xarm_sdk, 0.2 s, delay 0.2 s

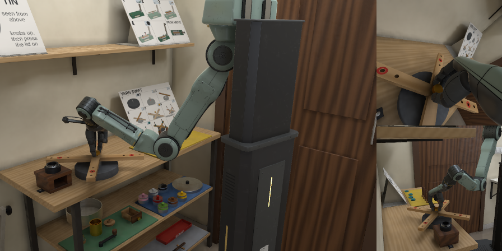R 550 296 921, 1 0 -100, 77 -64 0, 22, tips 19 30 149, 32 68 151, 9 73 150, -13 51 68. Base. Camera -822 855 1504, 75 -59 -30, -61 -79 2
arm.set_servo_cartesian([549.9, 296.0, 920.8, 179.7, -0.4, 49.9])
arm.set_gripper_position(160)
arm.move_thumb(18.6, 29.8, 148.6)
arm.move_index(31.9, 68.4, 150.6)
arm.move_middle(8.6, 72.6, 150.5)
arm.move_ring(-13.4, 51.3, 67.6)
base.move(0.0, 0.0, 0.0)

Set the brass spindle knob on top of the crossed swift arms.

arm.set_servo_cartesian([549.8, 297.7, 919.9, 180.1, 0.0, 52.0])
arm.set_gripper_position(174)
arm.move_thumb(18.1, 29.2, 148.7)
arm.move_index(31.8, 69.6, 150.6)
arm.move_middle(8.4, 73.8, 150.6)
arm.move_ring(-13.4, 50.7, 67.6)
base.move(-0.1, 0.0, 0.0)
